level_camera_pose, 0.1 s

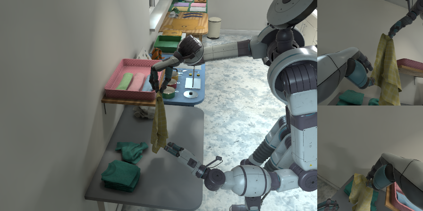R -8 655 1122, -18 93 -32, -98 -19 0, 0, tips 21 44 154, 30 63 155, 5 62 155. L 58 926 998, -58 22 78, 61 76 24, 26, tips 21 -35 153, 30 -81 155, 6 -81 154. Base. Camera 1892, -1 56 83, 100 1 0
R498664530482593468402481500000t500500500i500500500m500500500 L514731500442522578561576524026t500500500i500500500m500500500 B500500500

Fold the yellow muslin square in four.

Rt501513496i500492497m501496498 L514731501446523581554584512026m500499500
